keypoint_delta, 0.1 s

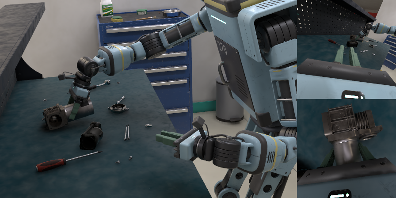R -358 646 1647, -42 89 -15, -36 -1 93, 70. L 13 540 1151, -81 -1 58, 58 0 81, 18. Base. Camera 697, -2 34 94, 100 5 0

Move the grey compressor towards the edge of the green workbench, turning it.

R511474503497499507499498486 L502501500 B500500500
